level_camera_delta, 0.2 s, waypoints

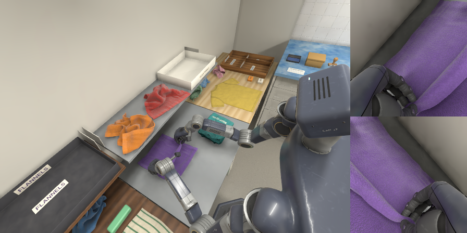R -35 943 685, 5 100 -1, -95 5 30, 2, tips 16 43 122, 21 60 125, 4 60 124, -13 57 122, -28 59 109. L -165 943 484, 3 100 -4, 67 -5 -74, 3, tips 16 -42 122, 21 -59 124, 3 -60 125, -12 -56 121, -27 -58 109. Base. Camera 978, -6 71 70, 100 8 0

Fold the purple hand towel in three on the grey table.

R504493498500500501498t500506498i500494498m500499499r500500500 L504493497500500500497t500493498i500505498m500502499r500500500l500499500 B500500500
